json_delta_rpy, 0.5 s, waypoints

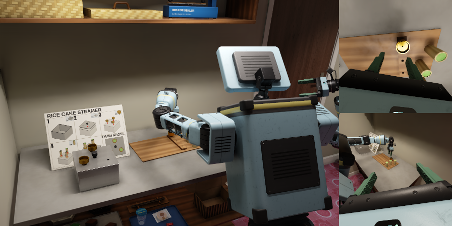R 278 -347 1236, 59 77 -25, 80 -50 34, 110. L 657 257 910, -1 1 -100, -11 -99 -1, 59. Base. Camera -856 716 1642, 89 -27 -38, -28 -96 4

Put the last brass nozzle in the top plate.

{"right": {"position": {"x": -0.1, "y": 0.0, "z": 0.0}}, "left": {"position": {"x": 15.2, "y": -22.7, "z": -23.7}, "rotation": {"roll": -0.1, "pitch": -0.5, "yaw": 6.2}}, "base": {"forward": 0.0, "left": -0.1, "turn_left": 0.0}}
